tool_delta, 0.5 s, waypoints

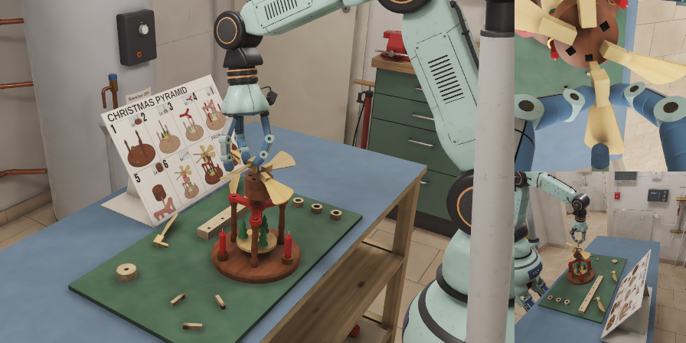R -9 474 1022, 9 96 -28, 37 -29 -88, 42, tips 0 -13 146, 13 8 148, -52 30 147. Base. Camera 738, 1 44 90, 100 -2 0

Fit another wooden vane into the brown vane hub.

R499498507500500500485t500503499i497496498m500500500 B500500500
